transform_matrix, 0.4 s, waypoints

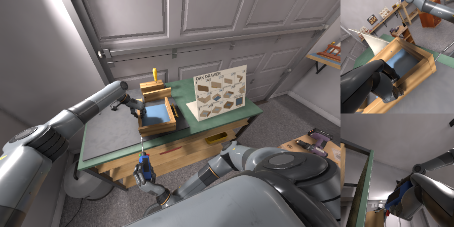R 328 34 52, 100 -7 1, 5 82 56, 36, tips 17 23 123, 26 73 125, 6 77 124, -15 69 121. L 634 4 72, -1 5 -100, 17 98 5, 8, tips 17 -33 123, 24 -58 125, 6 -57 124, -13 -56 121. Base. Camera 125 -26 634, 62 -22 -75, -33 -94 0
right matrix: 0.049 0.053 0.997 0.328 0.561 0.825 -0.071 0.034 -0.826 0.563 0.011 0.052; gripper: 0.036; thumb: 0.017 0.023 0.123; index: 0.026 0.073 0.125; middle: 0.006 0.077 0.124; ring: -0.015 0.069 0.121
left matrix: -0.986 0.169 -0.006 0.634 0.168 0.984 0.051 0.004 0.015 0.049 -0.999 0.072; gripper: 0.008; thumb: 0.017 -0.033 0.123; index: 0.024 -0.058 0.125; middle: 0.006 -0.057 0.124; ring: -0.013 -0.056 0.121
base: 0.000 0.000 0.000

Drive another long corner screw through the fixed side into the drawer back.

right matrix: 0.050 0.053 0.997 0.327 0.561 0.825 -0.071 0.037 -0.826 0.563 0.011 0.051; gripper: 0.021; thumb: 0.023 0.067 0.104; index: 0.023 0.044 0.115; middle: 0.006 0.061 0.119
left matrix: -0.985 0.170 -0.005 0.634 0.169 0.984 0.050 0.004 0.013 0.049 -0.999 0.073; gripper: 0.000; thumb: 0.022 -0.077 0.099; index: 0.022 -0.030 0.111; middle: 0.006 -0.038 0.113; ring: -0.012 -0.049 0.118
